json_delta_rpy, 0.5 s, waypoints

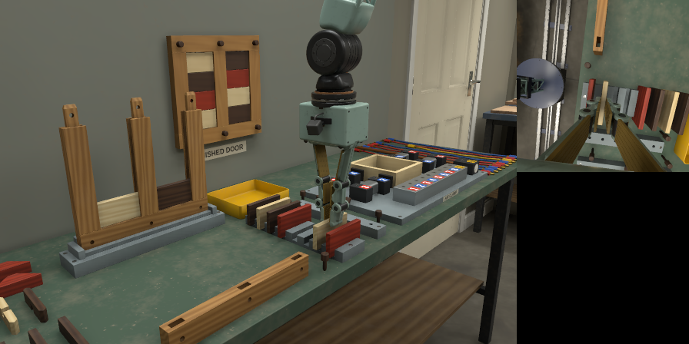R 619 99 62, 0 0 -100, 100 1 0, 11. Base. Camera 87 803 412, 71 -65 -28, -69 -73 -3

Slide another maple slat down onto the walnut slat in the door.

{"arm": {"position": {"x": 45.3, "y": 31.6, "z": 137.8}, "grip": 0.00}, "base": {"forward": 0.1, "left": 0.0, "turn_left": 0.0}}
